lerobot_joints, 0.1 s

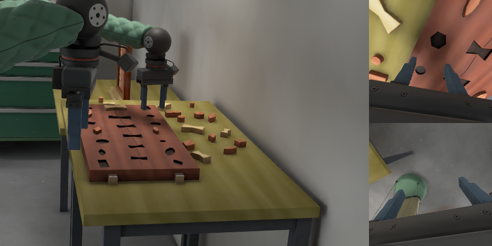R joints 97 88 -78 132 -77 104 -135, 493 -464 234, 0 0 -100, 0 -100 0, 110. L joints 84 75 -88 119 87 -88 -18, 633 432 49, -1 -1 -100, -89 -46 1, 56. Torso joints 623. Base. Camera 605 -1499 568, 7 96 -28, 100 -5 8
{"right_j1.pos": 97.1, "right_j2.pos": 88.3, "right_j3.pos": -77.6, "right_j4.pos": 131.9, "right_j5.pos": -76.8, "right_j6.pos": 103.9, "right_j7.pos": -134.7, "right_grip.pos": 100, "left_j1.pos": 84.1, "left_j2.pos": 75.0, "left_j3.pos": -87.8, "left_j4.pos": 119.2, "left_j5.pos": 87.3, "left_j6.pos": -87.5, "left_j7.pos": -18.3, "left_grip.pos": 51, "t1.pos": 623.1, "forward.pos": 0.0, "left.pos": 0.0, "turn_left.pos": 0.0}

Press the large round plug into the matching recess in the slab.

{"right_j1.pos": 97.0, "right_j2.pos": 88.3, "right_j3.pos": -77.7, "right_j4.pos": 132.0, "right_j5.pos": -77.0, "right_j6.pos": 103.8, "right_j7.pos": -134.7, "right_grip.pos": 100, "left_j1.pos": 83.9, "left_j2.pos": 74.2, "left_j3.pos": -87.3, "left_j4.pos": 112.5, "left_j5.pos": 87.1, "left_j6.pos": -87.4, "left_j7.pos": -23.7, "left_grip.pos": 51, "t1.pos": 624.2, "forward.pos": 0.0, "left.pos": 0.0, "turn_left.pos": 0.0}
